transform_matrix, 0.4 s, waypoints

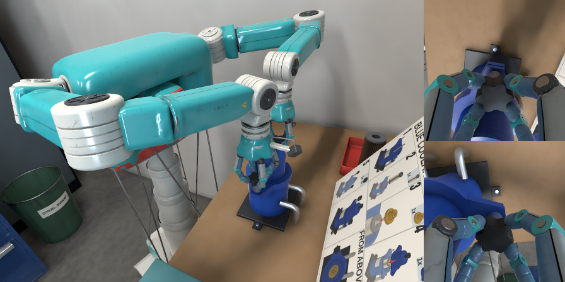R 426 21 183, 0 0 -100, -58 -82 0, 30, tips 0 -22 123, 24 0 123, 0 22 123, -23 0 123. L 376 188 182, 0 0 -100, 31 95 0, 31, tips 0 23 123, 23 0 123, 0 -22 122, -23 0 123. Base. Camera 713 -342 596, -64 54 -54, 69 71 -12
right matrix: 0.816 -0.578 -0.004 0.426 -0.578 -0.816 0.005 0.021 -0.006 -0.001 -1.000 0.183; gripper: 0.030; thumb: 0.000 -0.022 0.123; index: 0.024 0.000 0.123; middle: 0.000 0.022 0.123; ring: -0.023 0.000 0.123
left matrix: -0.950 0.313 -0.004 0.376 0.313 0.950 -0.002 0.188 0.004 -0.003 -1.000 0.182; gripper: 0.031; thumb: 0.000 0.023 0.123; index: 0.023 0.000 0.123; middle: 0.000 -0.022 0.122; ring: -0.023 0.000 0.123
base: 0.000 0.000 0.000

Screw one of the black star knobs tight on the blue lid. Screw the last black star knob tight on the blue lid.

right matrix: 0.776 -0.630 -0.004 0.426 -0.630 -0.776 0.005 0.020 -0.006 -0.001 -1.000 0.184; gripper: 0.015; thumb: 0.000 -0.003 0.114; index: -0.002 0.000 0.110; middle: 0.000 -0.004 0.109; ring: 0.002 0.000 0.110
left matrix: -0.735 0.678 -0.006 0.376 0.678 0.735 0.000 0.189 0.004 -0.004 -1.000 0.183; gripper: 0.016; thumb: 0.000 0.007 0.114; index: -0.003 0.000 0.109; middle: 0.000 0.002 0.110; ring: 0.002 0.000 0.110
